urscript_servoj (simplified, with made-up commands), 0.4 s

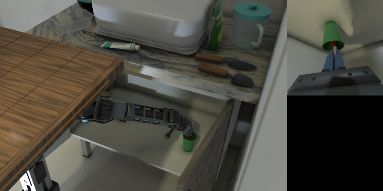R joints -2 53 88 50 151 36 134, 980 -326 366, 57 -27 -77, 43 90 1, 8. Torso joints 52. Camera -148 -586 1495, 71 33 -62, 43 -90 0
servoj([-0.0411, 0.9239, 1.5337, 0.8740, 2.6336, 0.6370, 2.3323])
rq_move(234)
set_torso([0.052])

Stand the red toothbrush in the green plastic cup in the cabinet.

servoj([-0.0351, 0.9222, 1.5332, 0.8659, 2.6359, 0.6313, 2.3295])
rq_move(190)
